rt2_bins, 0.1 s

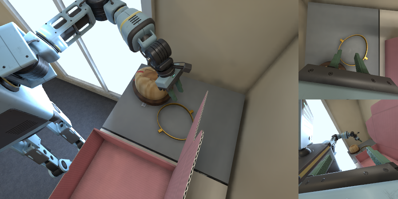R 395 -97 1324, -25 97 -7, 95 23 -21, 110. L 342 660 1023, 42 16 -89, 33 -94 -1, 40. Base. Camera 583 386 1596, -44 25 -86, 58 81 -6

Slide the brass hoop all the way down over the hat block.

0 128 128 128 128 128 128 0 131 130 128 127 133 104 156 128 128 128
